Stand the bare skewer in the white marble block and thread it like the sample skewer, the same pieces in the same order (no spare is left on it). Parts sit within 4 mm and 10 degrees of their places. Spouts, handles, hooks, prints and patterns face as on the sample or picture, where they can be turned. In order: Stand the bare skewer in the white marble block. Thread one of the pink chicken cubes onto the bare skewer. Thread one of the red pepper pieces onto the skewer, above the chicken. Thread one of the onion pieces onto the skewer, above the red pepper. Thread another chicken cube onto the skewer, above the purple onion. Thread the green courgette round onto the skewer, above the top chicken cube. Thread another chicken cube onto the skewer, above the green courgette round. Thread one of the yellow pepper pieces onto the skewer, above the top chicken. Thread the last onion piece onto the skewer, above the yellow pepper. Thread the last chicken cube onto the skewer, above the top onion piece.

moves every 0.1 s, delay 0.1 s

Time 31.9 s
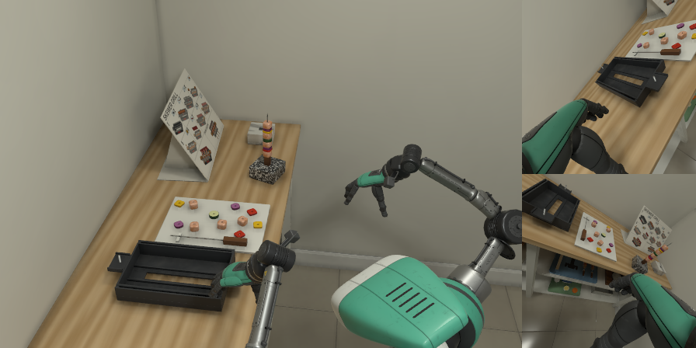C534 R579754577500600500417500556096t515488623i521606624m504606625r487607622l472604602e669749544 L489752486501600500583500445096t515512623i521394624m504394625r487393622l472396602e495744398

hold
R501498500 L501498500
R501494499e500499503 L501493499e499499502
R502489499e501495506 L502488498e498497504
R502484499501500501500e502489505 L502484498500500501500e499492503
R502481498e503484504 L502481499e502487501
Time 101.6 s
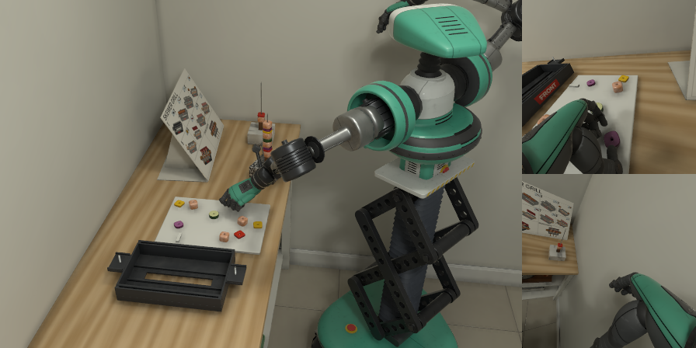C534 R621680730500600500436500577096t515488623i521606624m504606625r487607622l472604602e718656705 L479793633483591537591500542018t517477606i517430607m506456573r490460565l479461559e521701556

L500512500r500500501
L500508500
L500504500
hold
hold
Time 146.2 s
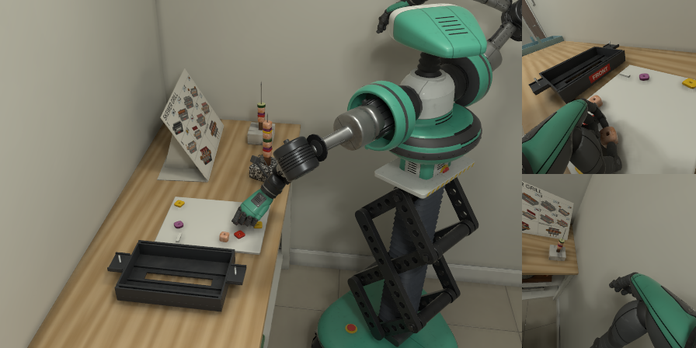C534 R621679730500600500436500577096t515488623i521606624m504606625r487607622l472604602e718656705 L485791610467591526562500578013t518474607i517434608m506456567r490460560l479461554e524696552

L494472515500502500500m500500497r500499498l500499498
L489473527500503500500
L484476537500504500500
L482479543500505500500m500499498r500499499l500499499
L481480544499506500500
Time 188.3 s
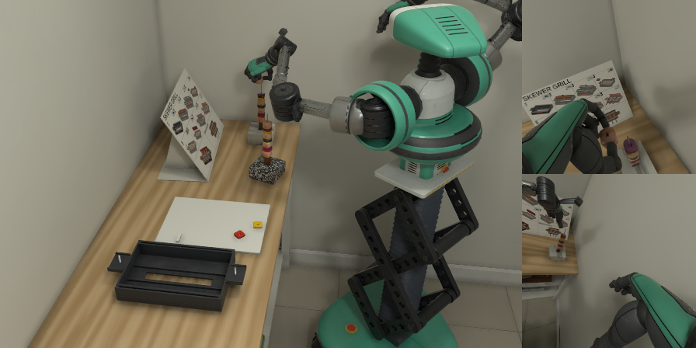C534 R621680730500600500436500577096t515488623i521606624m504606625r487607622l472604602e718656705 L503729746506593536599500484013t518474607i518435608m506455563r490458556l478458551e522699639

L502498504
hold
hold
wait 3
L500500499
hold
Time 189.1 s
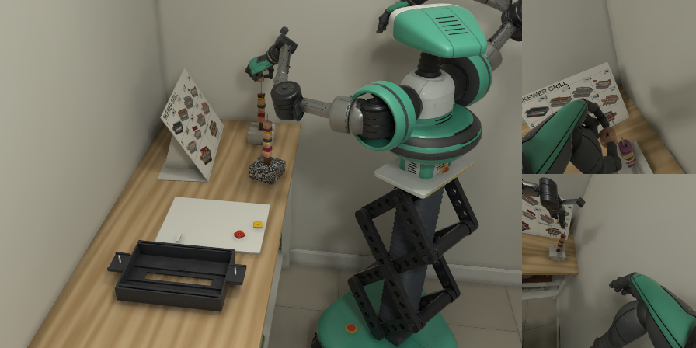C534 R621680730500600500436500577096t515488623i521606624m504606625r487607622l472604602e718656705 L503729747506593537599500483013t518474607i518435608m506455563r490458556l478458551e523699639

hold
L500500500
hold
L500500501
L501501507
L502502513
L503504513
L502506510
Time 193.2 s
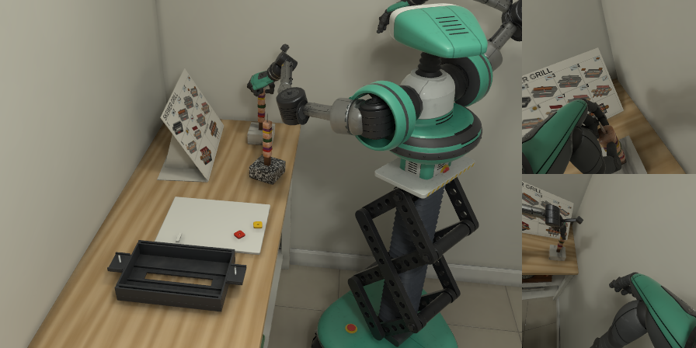C534 R621679730500600500436500577096t515488623i521606624m504606625r487607622l472604602e718656705 L504747752506593537599500483013t517473607i518434608m506455563r490457556l478458551e527706643

L500500500t500502500i500499500
Lt500503500i500498500
Lt500503500i500498500
Lt500504500i500496499
L500499499i500497500
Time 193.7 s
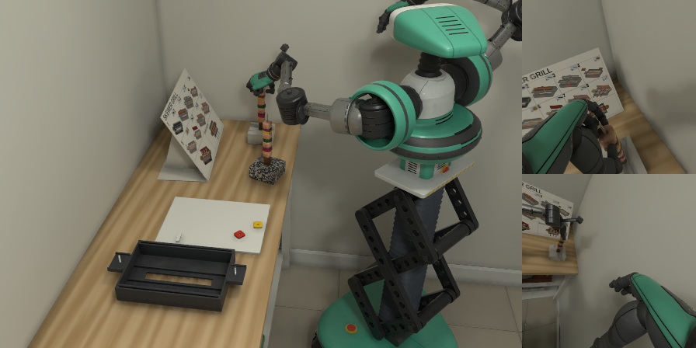C534 R621679730500600500436500577096t515488623i521606624m504606625r487607622l472604602e718656705 L504747752506593537599500483019t517477607i518431608m506455563r490457556l478458551e527706643

L500496493t499500500m500501502r500501502l500501501
L500494486t499501500i499497500m500501506r500503503
L504494479t498507501i498492500r500503504l501502505
L510495473t499508502i498491502m500500506r500501506l501501504
L515491469m500500506r500500505
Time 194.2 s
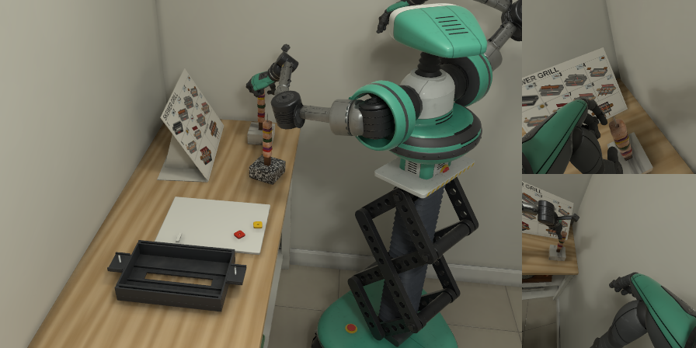C534 R621679730500600500436500577096t515488623i521606624m504606625r487607622l472604602e718656705 L506745743506593537599500483029t516484608i516422609m506456569r490460561l478460555e521707635

L518484469r500501503l500500502e485495475
L520473478m500500503r500500502l500500502e490488485
L521467487r500500502
L522475486m500500501l500500502
L521489481
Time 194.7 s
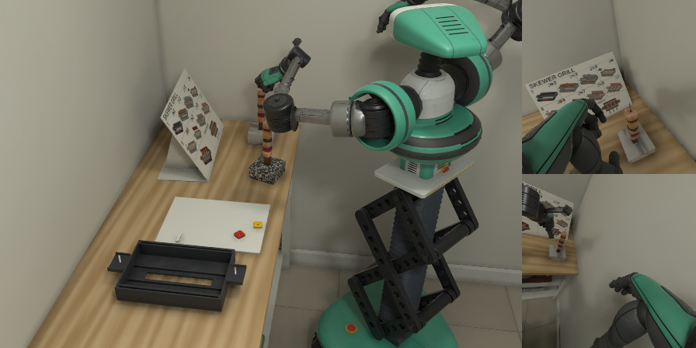C534 R621679730500600500436500577096t515488623i521606624m504606625r487607622l472604602e718656705 L517732731506592538599501483033t516486609i516420610m506456574r490460565l478460558e516703627

L516500481r500500501
L512505484l501500501
L508505489
L505503494
L502501497
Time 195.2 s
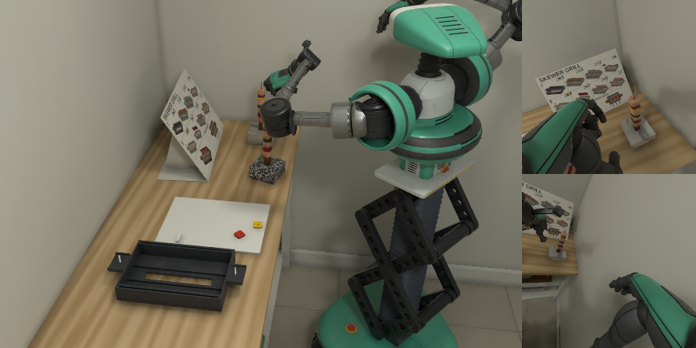C534 R621679730500600500436500577096t515488623i521606624m504606625r487607622l472604602e718656705 L522733724506593537599500483033t516486609i516420610m506456574r490460566l479461559e515705622

hold
L500500500
hold
L499500501t500497498i500503497
L494502505t501491498i501509498
L488504510t501488498i501512498e501497505
L481507516t501490499i501511500
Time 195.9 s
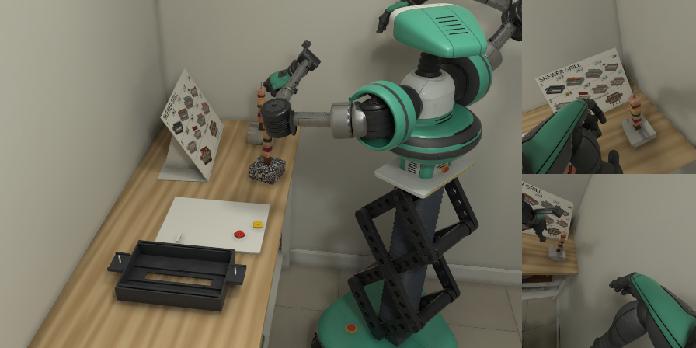C534 R621679730500600500436500577096t515488623i521606624m504606625r487607622l472604602e718656705 L521734725506593537599500483025t516481607i516425608m506456574r490460566l479461559e515705623

L476508520t501491500i501511500
L472509523t501495500i501505500
L471509525t501496500i501505500
L475508524i500501500
L482506522t500502499i501506498m500500499r500500499l500500499
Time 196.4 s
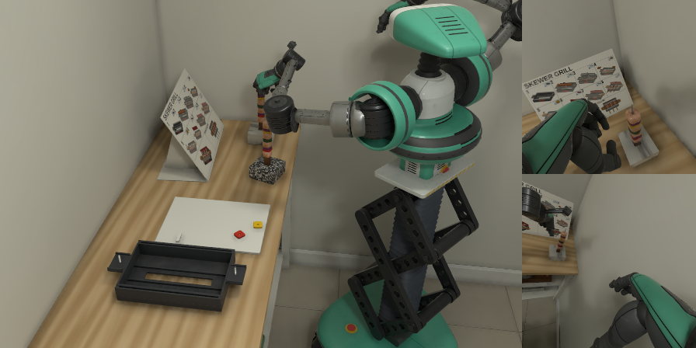C534 R621679730500600500436500577096t515488623i521606624m504606625r487607622l472604602e718656705 L507739737507593536599500483008t518470607i518437608m506456574r490460566l479461559e519705631

L490503521t500502500i500501500m499500500r500499500l500501500e510496518
L496502521t500499500i500501500m499500500e511495519
L500501520t500494498i500504498m500500499r500500499l500500499
L502502518t500498500i500499500m501500500r500501500l500500501
L502500514t500499500
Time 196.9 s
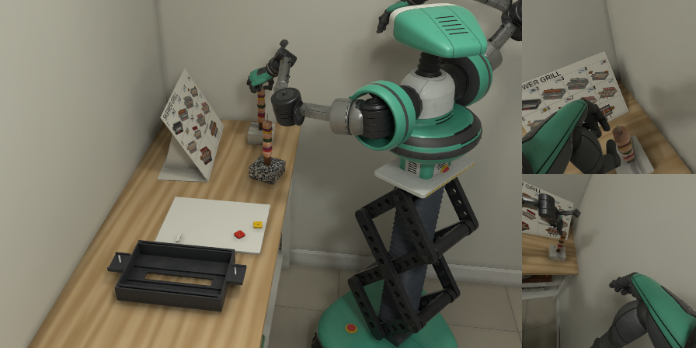C534 R621680730500600500436500577096t515488623i521606624m504606625r487607622l472604602e718656705 L504741749507593537599500483003t518468606i518441607m506457573r490460566l479461559e525704641

L502499509m500500501r500500501l500500501
L501499505
hold
hold
hold
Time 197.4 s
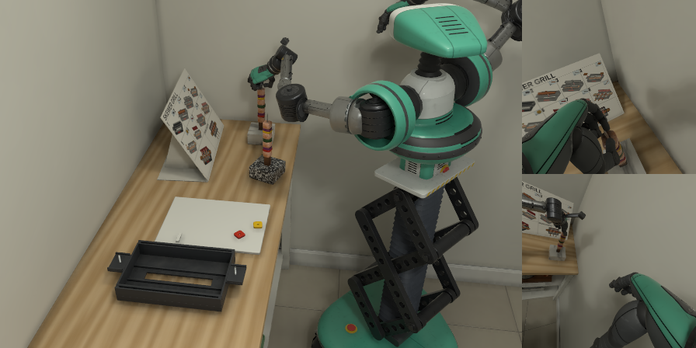C534 R621679730500600500436500577096t515488623i521606624m504606625r487607622l472604602e718656705 L505741752506593537599500483005t518468606i518439608m506457574r490460566l478461560e527703644

L500503499
L500505500
L500506500
L500506500
L500506499
L500508499t499500501
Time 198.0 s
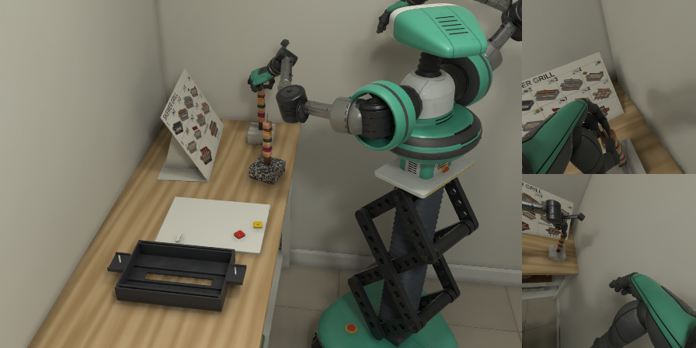C534 R621679729500600500436500577096t515488623i521606624m504606625r487607622l472604602e718656705 L505743752506593537599500483005t518467606i518439607m506457574r490460566l478461560e527704644

Li499500501
hold
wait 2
L499509500t498501502
L499510500
Li499499502
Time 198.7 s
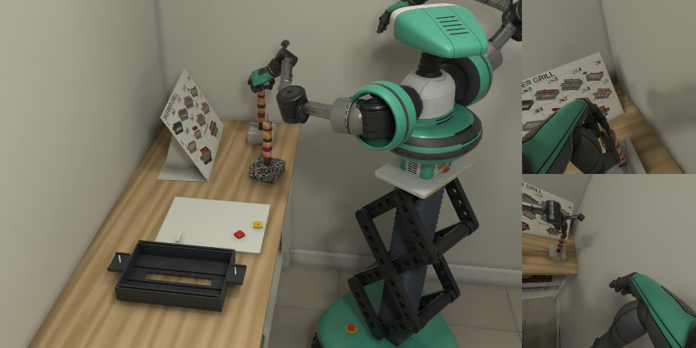C534 R621679729500600500436500577096t515488623i521606624m504606625r487607622l472604602e718656705 L505743752506592538599501483004t518467606i518439607m506457574r490460566l478461560e527705644

L499510500
hold
Lt498502502
Lt498502503i499499502
L500511500
L500512500
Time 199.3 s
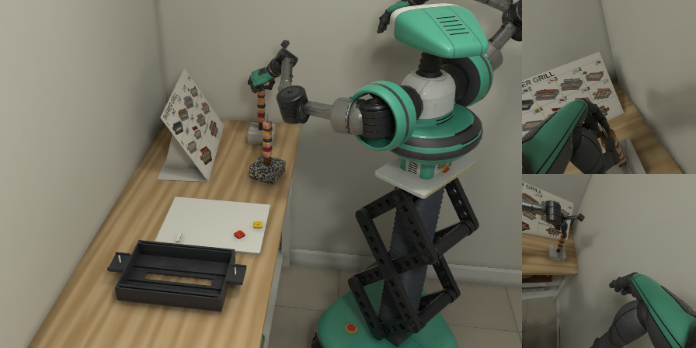C534 R621679729500600500436500577096t515488623i521606624m504606625r487607622l472604602e718656705 L505743752506592538599501483004t518467606i518439607m506457574r490460566l478461560e527705644

L499513500
Lt497503503
hold
L499512500
Li499498502
L499514500
